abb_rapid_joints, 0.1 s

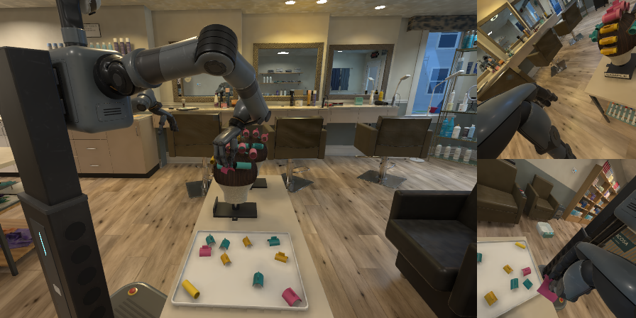R joints 15 102 -45 104 -66 93 31, 288 -408 297, -5 -5 -100, -91 41 2, 0, tips 17 38 123, 24 54 125, 6 54 124, -13 42 57. L joints 24 47 -42 131 20 -89 62, 507 128 332, 0 0 -100, -100 0 0, 96, tips 17 13 122, 29 -106 123, 6 -107 125, -18 -107 121. Torso joints 777. Base. Camera -381 -857 568, 82 49 -30, 51 -86 -1
T_ROB_R: MoveAbsJ [15.4,102.1,-45.0,104.0,-66.3,92.9,31.1], vmax, fine, tool0;
T_ROB_R: g_MoveTo 0.0;
T_ROB_R: Set_thumb [16.5,38.5,123.0];
T_ROB_R: Set_index [24.1,53.6,124.8];
T_ROB_R: Set_middle [5.6,53.6,123.9];
T_ROB_R: Set_ring [-13.5,42.2,57.1];
T_ROB_L: MoveAbsJ [23.7,47.4,-42.0,131.1,19.9,-88.8,62.2], vmax, fine, tool0;
T_ROB_L: g_MoveTo 96.0;
T_ROB_L: Set_thumb [16.9,12.6,122.0];
T_ROB_L: Set_index [29.1,-106.0,123.5];
T_ROB_L: Set_middle [5.6,-106.9,124.6];
T_ROB_L: Set_ring [-18.0,-107.0,121.0];
Set_torso [776.9];
Set_base [0.0,0.0,0.0];

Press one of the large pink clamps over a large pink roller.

T_ROB_R: MoveAbsJ [19.2,100.7,-42.3,102.1,-60.9,94.0,40.1], vmax, fine, tool0;
T_ROB_R: Set_thumb [18.7,56.5,115.7];
T_ROB_R: Set_index [23.1,43.0,120.6];
T_ROB_R: Set_middle [5.6,45.8,120.0];
T_ROB_R: Set_ring [-13.3,41.5,57.7];
T_ROB_L: MoveAbsJ [23.8,47.4,-42.0,131.1,19.9,-88.8,62.2], vmax, fine, tool0;
